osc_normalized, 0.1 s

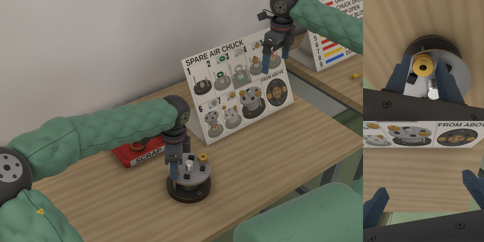R 532 -681 245, 0 0 -100, 0 -100 0, 110. L 547 -203 104, 0 0 -100, 67 -74 -1, 37. Camera -40 418 986, 52 -57 -64, -75 -67 -1

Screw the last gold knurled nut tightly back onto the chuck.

[0.000, 0.000, 0.000, 0.000, 0.000, 0.000, -1.00, 0.000, 0.000, 0.000, -0.003, -0.004, 0.168, 0.65]
